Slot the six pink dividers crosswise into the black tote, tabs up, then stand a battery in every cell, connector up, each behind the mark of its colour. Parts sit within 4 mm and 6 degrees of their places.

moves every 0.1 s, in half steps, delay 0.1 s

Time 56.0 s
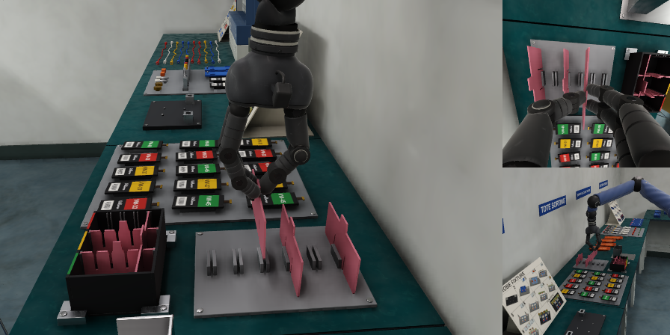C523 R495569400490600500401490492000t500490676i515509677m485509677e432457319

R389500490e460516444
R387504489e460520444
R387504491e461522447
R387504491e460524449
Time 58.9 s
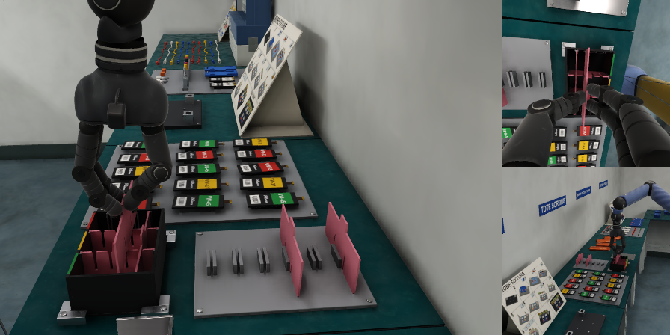C523 R452575395490599503401491492000t500490676i515509677m485509677e415469296

hold
hold
hold
R497498501496500501500
R497502503491500501500
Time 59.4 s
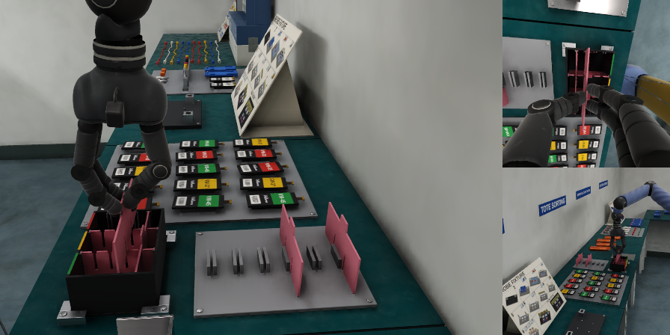C523 R452575395490599503401491491000t500490676i515509677m485509677e416468297

R498506506491498501500
R498508506494498500500
R498508506496500499500
R496506505496502499500
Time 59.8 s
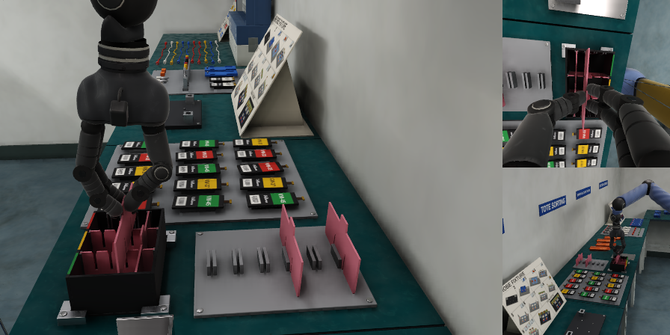C523 R452577396490599498401489491000t500490676i515509677m485509677e419466301

hold
hold
hold
R497512501
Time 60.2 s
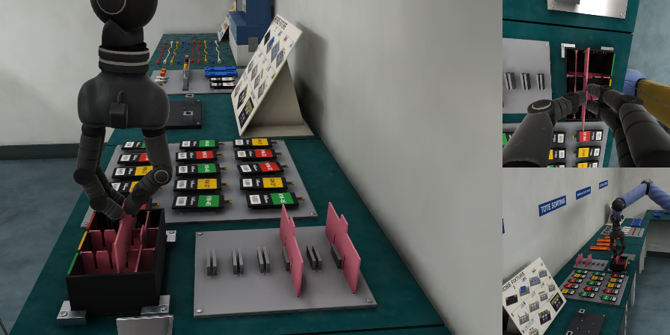C523 R452578396490599497401490492000t500490676i515509677m485509677e420466302

R497526501
R497532501
R499526502
R497516501
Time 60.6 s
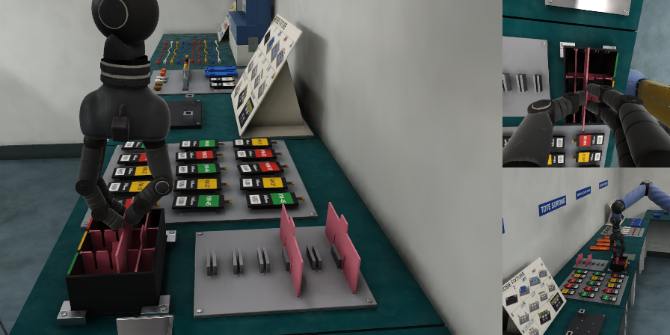C523 R452583396490599497401490492000t500490676i515509677m485509677e422468303

hold
hold
hold
Rt500512494i500489495m500490496
